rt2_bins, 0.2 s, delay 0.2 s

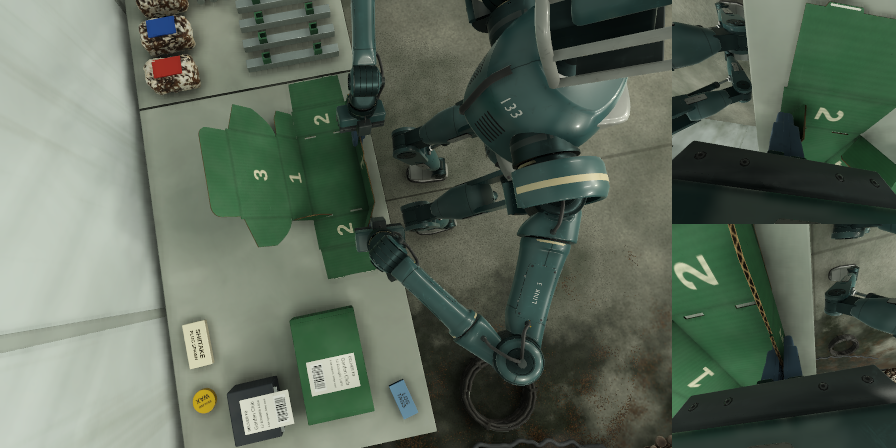R 381 -19 861, 5 27 -96, -99 -9 -8, 3. L 368 214 861, 0 -40 -92, 100 1 0, 0. Base. Camera 480 335 1822, -2 -14 -99, -99 11 0

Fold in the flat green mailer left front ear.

0 128 128 128 128 128 128 255 137 104 128 128 127 135 255 128 128 128
